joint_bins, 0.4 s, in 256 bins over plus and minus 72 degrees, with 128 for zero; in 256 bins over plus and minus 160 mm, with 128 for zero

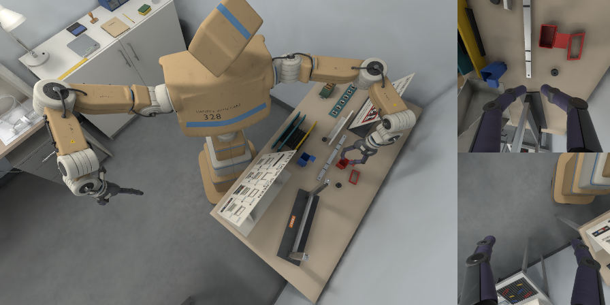R joints -14 133 6 107 -64 35 34, 316 -487 338, 0 0 -100, 0 100 0, 126, tips 0 -74 146, 0 74 147. L joints 103 68 -117 71 -73 25 -44, 364 513 177, 4 -28 -96, 74 65 -16, 23, tips 0 20 146, 0 -20 147. Torso joints 536. Base. Camera 609 -86 1149, -41 6 -91, 25 97 -5

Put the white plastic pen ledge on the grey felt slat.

128 128 128 128 128 128 128 255 128 128 128 128 128 128 127 153 126 132 128 124 107 48 128 128 128 128 128 128 128 128 128 128
